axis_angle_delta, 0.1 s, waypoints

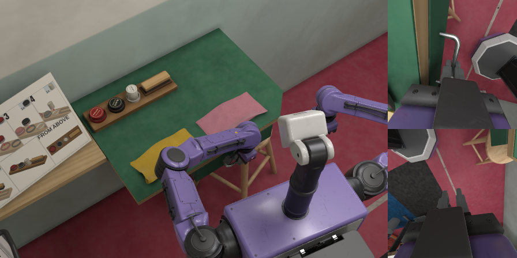R 361 -320 895, 0 0 -100, 100 0 0, 21. L 460 -70 750, 14 3 -99, -97 -20 -14, 10. Base. Camera -371 440 2368, 53 -21 -82, -40 -92 -2

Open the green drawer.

right position: 0.1 0.1 0.0; rotation: -0.45 0.12 -0.89 0.6
left position: -2.7 -0.5 0.0; rotation: 0.83 -0.52 -0.23 0.6; gripper: 0.0
base: 0.0 0.0 0.0
